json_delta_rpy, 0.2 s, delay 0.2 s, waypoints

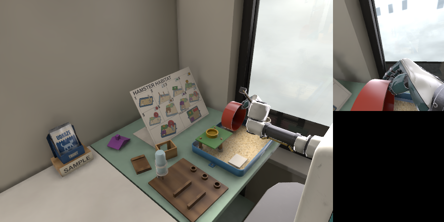R 501 -601 128, 73 -24 -64, -10 -96 24, 2, tips 12 36 124, 23 51 125, 1 54 124, -10 43 56, -22 41 51. Base. Camera 44 332 689, 64 -58 -50, -70 -71 -7

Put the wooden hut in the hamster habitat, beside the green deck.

{"arm": {"position": {"x": -31.8, "y": 9.3, "z": 21.2}, "rotation": {"roll": -0.3, "pitch": 0.3, "yaw": -0.1}, "grip": 0.76, "thumb": {"thumb_x": 3.3, "thumb_y": -38.9, "thumb_z": 0.1}, "index": {"index_x": 0.7, "index_y": 43.1, "index_z": 0.2}, "middle": {"middle_x": 1.0, "middle_y": 41.0, "middle_z": 1.2}, "ring": {"ring_x": 0.1, "ring_y": -2.8, "ring_z": 5.4}, "little": {"little_x": 0.5, "little_y": -1.6, "little_z": 4.6}}, "base": {"forward": 0.3, "left": 0.2, "turn_left": 0.0}}
